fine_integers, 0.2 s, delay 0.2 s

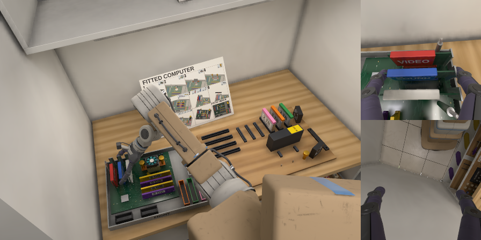R 404 -242 380, 0 0 -100, 0 100 0, 126, tips 0 -74 146, 0 74 147. L -158 697 75, -64 22 -73, 31 95 1, 118, tips 0 67 146, 0 -68 147. Base. Camera -198 0 1006, 31 61 -73, 84 -53 -9
40385,-24224,37992,-8,-31396,15,12610,0,-7439,14612,0,7365,14673,-15798,69733,7498,-3738,-23693,-1595,11787,0,6661,14585,0,-6787,14711,0,0,0

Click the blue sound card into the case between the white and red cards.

40398,-24312,37957,-6,-31391,4,12610,0,-7439,14612,0,7365,14673,-15826,69674,7762,-3778,-23680,-1642,12610,0,7916,14363,0,-7903,14389,-1,-1,0
